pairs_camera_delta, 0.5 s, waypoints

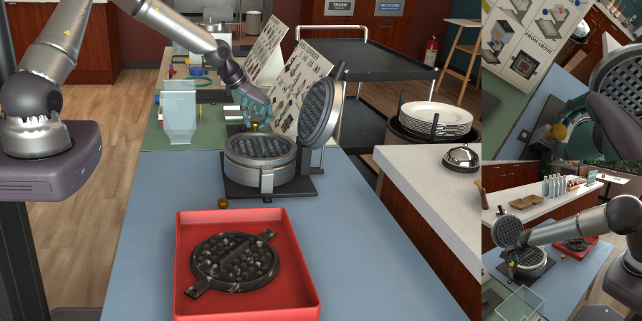R 41 -109 1309, -5 90 44, 100 2 6, 20, tips 15 31 124, 24 66 125, 6 64 125, -10 43 56, -22 42 51. Base. Camera 581, 2 -90 -44

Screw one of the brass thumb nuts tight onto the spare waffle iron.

position x=+0 y=-1 z=+2 rotation rx=-3.1 ry=+59.2 rz=+27.8 grip=-15 thumb thumb_x=+3 thumb_y=+20 thumb_z=-6 index index_x=-1 index_y=-9 index_z=-2 middle middle_x=-1 middle_y=-7 middle_z=-3 ring ring_x=+0 ring_y=+0 ring_z=+0 little little_x=+0 little_y=+0 little_z=+0 | base forward=+0 left=+0 turn_left=+0.0
